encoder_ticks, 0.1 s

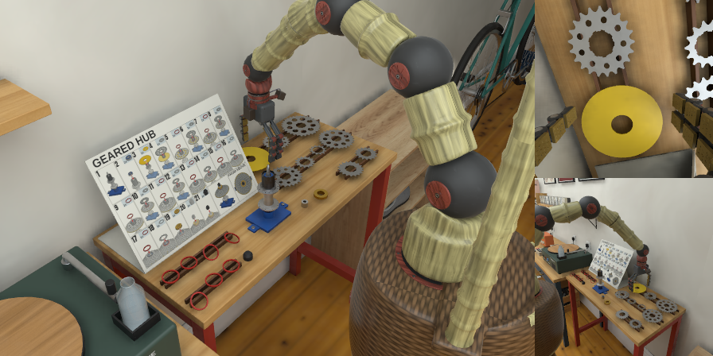R joints 33 38 29 67 0 46 -96, 617 -373 35, 0 0 -100, -90 44 0, 132. Torso joints 213. Base. Camera 55 821 919, 33 -73 -60, -91 -41 -1
2418,2482,2373,2805,2048,2576,954,132,213,0,0,2048

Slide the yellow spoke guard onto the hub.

2416,2491,2374,2800,2048,2571,956,132,213,0,0,2048
